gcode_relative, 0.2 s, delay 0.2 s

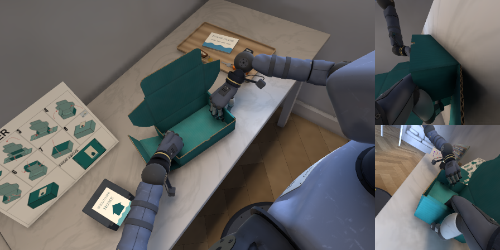R 490 -98 23, -14 14 -98, 1 99 14, 3, tips 17 34 124, 21 52 125, 3 53 124, -12 53 121, -28 53 110. L 541 132 39, 83 -4 -56, 5 100 0, 0, tips 19 -36 108, 20 -49 107, 6 -46 62, -10 -43 56, -22 -42 51. Base. Camera 88 238 811, 50 -22 -84, -58 -81 -13

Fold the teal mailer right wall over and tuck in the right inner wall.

T1 G91 G1 X-10.2 Y-0.4 Z13.2 A7.7 B10.0 C3.2 S0.0
T1 M100 (thumb) -0.5 8.8 -1.4
T1 M100 (index) 0.1 -2.8 -0.5
T1 M100 (middle) 0.9 -1.3 0.5
T1 M100 (little) 0.8 -3.1 -0.9
